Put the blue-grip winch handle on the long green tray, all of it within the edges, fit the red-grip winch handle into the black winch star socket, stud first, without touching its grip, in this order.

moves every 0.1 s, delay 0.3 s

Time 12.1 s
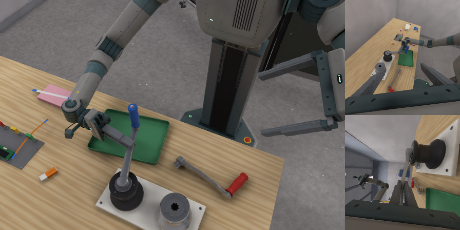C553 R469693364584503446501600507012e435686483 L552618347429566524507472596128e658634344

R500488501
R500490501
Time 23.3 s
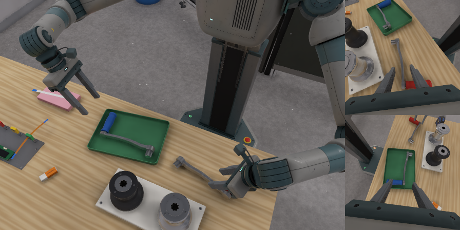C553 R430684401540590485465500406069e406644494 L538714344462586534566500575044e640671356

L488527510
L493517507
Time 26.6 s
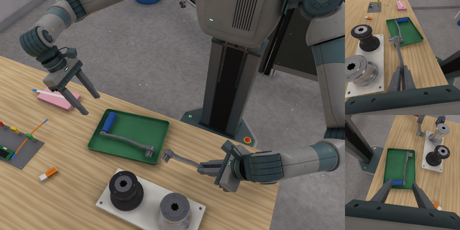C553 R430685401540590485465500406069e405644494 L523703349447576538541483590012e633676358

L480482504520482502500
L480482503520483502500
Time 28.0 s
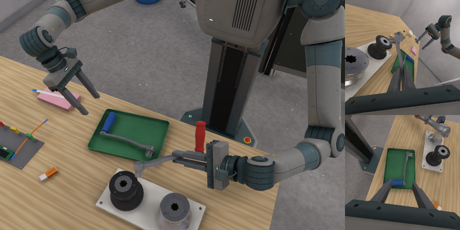C553 R430685401540590485465500406069e405644494 L502687352420542543494424564012e625686366

L482485502525491502500
L482485502525492502500
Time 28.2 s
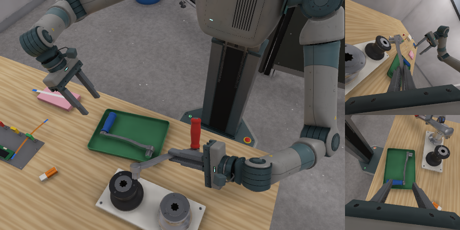C553 R430685401540590485465500406069e405644494 L499685352417536543491416554012e622688368

L482485502525493503500
L482486502525493503500
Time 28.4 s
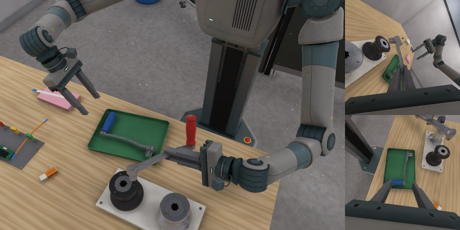C553 R430685401540590485465500406069e405644494 L496683353415530543489410542012e620689369

L483489503524494502500
L485494502522495502500
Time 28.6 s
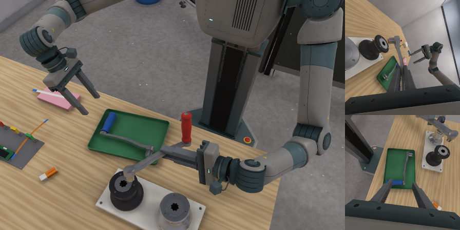C553 R430685401540590485465500406069e405644494 L493681353413524542488405529012e618691371

L488501502517496502500
L492508501512497502500
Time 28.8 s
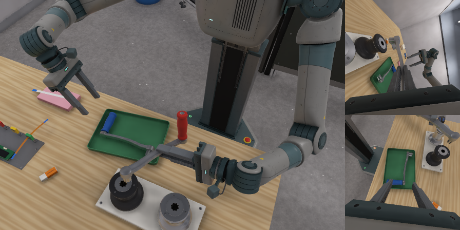C553 R430685401540590485465500406069e405644494 L490679353411517542489402516012e616693373

L496512501507498501500
L499513501
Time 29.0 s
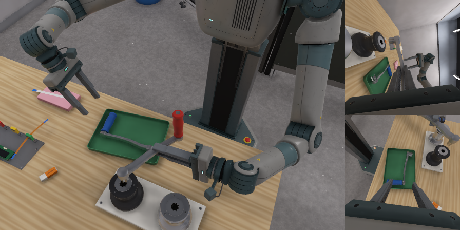C553 R430685401540590485465500406069e405644494 L487678353410512541489401503012e614694375

hold
hold
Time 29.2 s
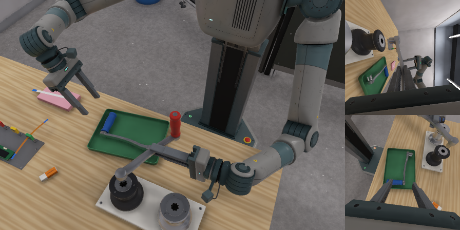C553 R430685401540590485465500406069e405644494 L485679353409508540490401495012e612695377

hold
hold
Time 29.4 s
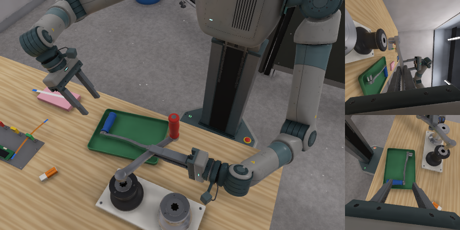C553 R430685401540590485465500406069e405644494 L485681353408506540490401492012e612697379

hold
hold
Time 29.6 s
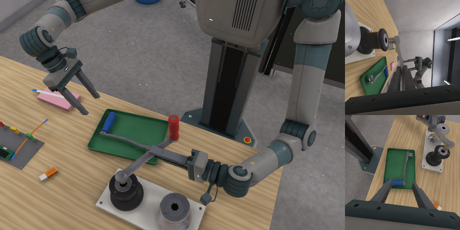C553 R430685401540590485465500406069e405644494 L485682353408506540490401492012e612697379

L501500500e495501502
L501502500
L501505500
L501506500
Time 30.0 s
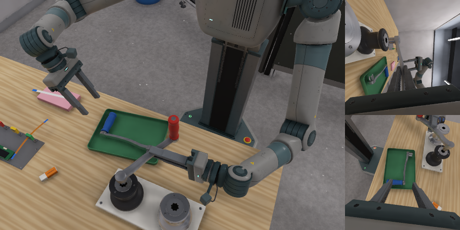C553 R430685401541590485465500406069e405644494 L485682354408506540490401492012e612697379

L501506500
L501506500
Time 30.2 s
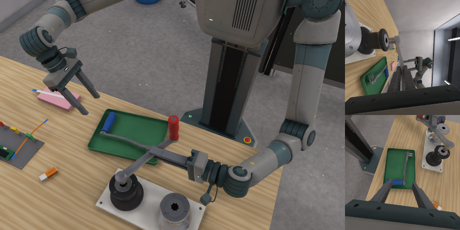C553 R430685401540590485465500406069e405644494 L485683353408506540490401492012e611697379

L501506500
L501507501
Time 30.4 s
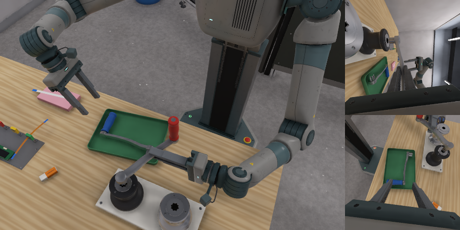C553 R430685401540590485465500406069e405644494 L485684353408506540490401492012e611697380

L501507501
L502507501
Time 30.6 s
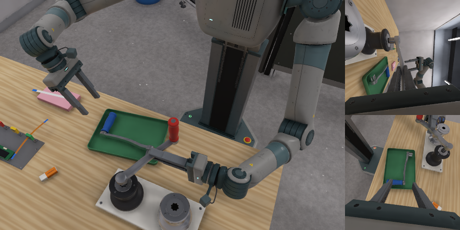C553 R430685401540590485465500406069e405644494 L485685353408506540490401492012e611697380

L502507501
L502507501
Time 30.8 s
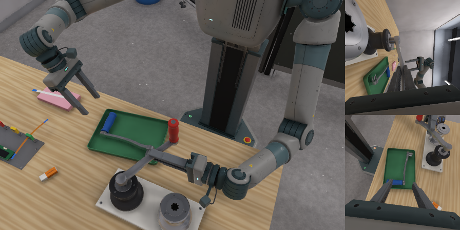C553 R430685401540590485465500406069e405644494 L485686353408506540490401492012e610698381

L502507501
L502506501
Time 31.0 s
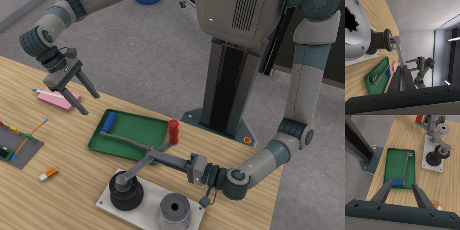C553 R430685401541590485465500406069e405644494 L484687353408506540490401492012e610698381

L502506501
L502506501500500500500
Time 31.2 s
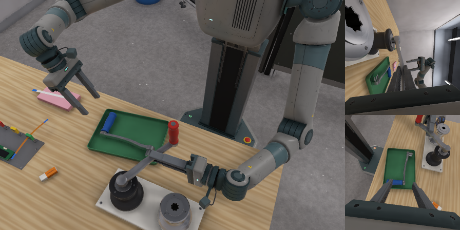C553 R430685401541590485465500406069e405644494 L485689353408506540490401492012e610698381

L501507501
L501506500
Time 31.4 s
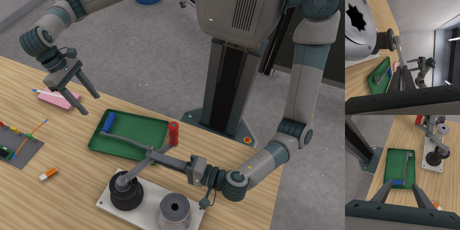C553 R430685401541590485465500406069e405644494 L485690353408506539490401492012e610698382

hold
L501503500
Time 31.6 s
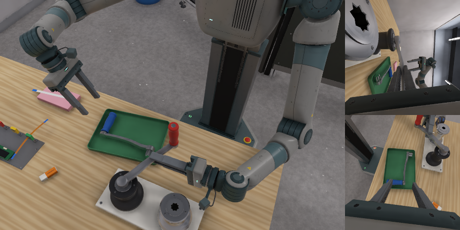C553 R430685401541590485465500406069e405644494 L485691353408506539490401493012e610699382

hold
hold
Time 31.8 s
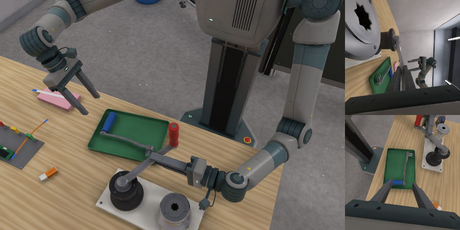C553 R430684401540590485465500406069e405644494 L485692353408505539492401493012e610699383

L501499500500500500500
hold
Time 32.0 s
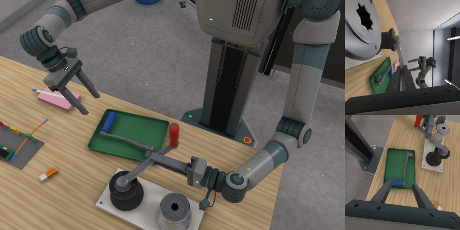C553 R430685401540590485465500406069e405644494 L485692353408505539492401494012e610699383

hold
hold
L501498501500500500500
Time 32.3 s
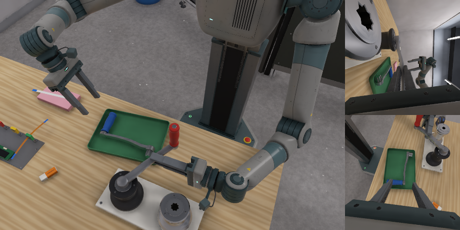C553 R430685401540590485465500406069e406644494 L485692353408505539492400494012e610699383

hold
hold
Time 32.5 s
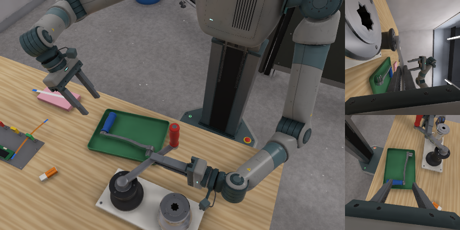C553 R430685401540590485465500406069e406644494 L485692353408504540492400494012e610699383

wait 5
L501499500500500500524
hold
hold
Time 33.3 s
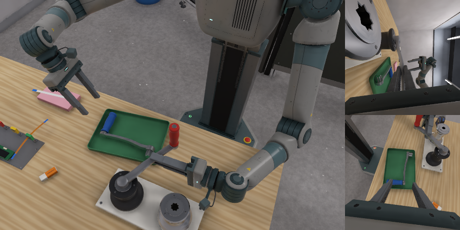C553 R430685401540590485465500406069e405644494 L485692353408505539492400494012e610699383

hold
L502499501
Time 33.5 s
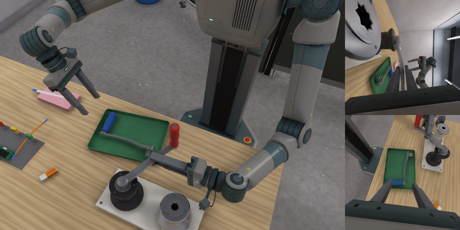C553 R430685401540590485465500406069e405644494 L485692353408505539492400494033e610699383

L506500499501500499500
L512501496501500498503
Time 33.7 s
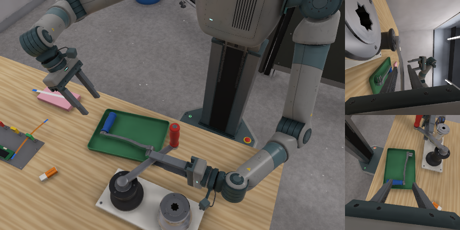C553 R430685401540590485465500406069e405644494 L485692353408505539492400494036e610699383

L522499491
L531495487501500499513
L539486484
